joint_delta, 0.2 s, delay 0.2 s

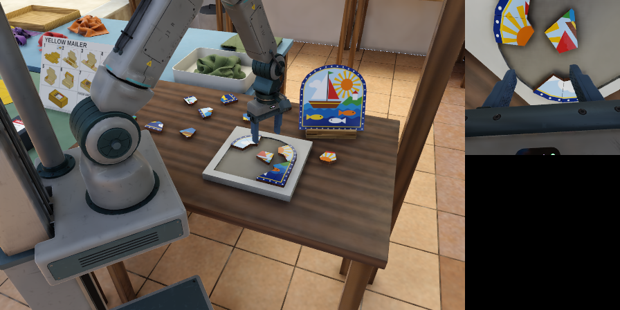R joints -10 37 8 115 -10 29 106, 500 127 70, 0 0 -100, -99 -16 0, 72. Torso joints 609. Base. Camera 65 -648 690, 30 73 -62, 91 -41 -3

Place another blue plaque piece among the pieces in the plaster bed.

R359464506581482457608500 B500500500
